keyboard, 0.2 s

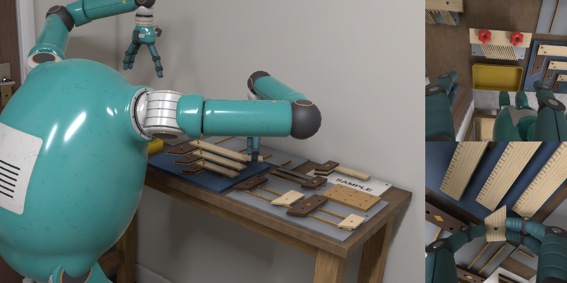R 157 602 1535, -1 100 1, 2 -1 100, 27, tips 0 -23 130, 12 21 131, -12 21 131. L -210 403 1793, 0 100 0, 79 0 -61, 126, tips 0 75 145, 12 -74 147, -12 -74 147. Base. Camera 640, 2 34 94, 100 -5 0

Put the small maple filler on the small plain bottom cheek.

R> a25 r4 s5 q7 x14
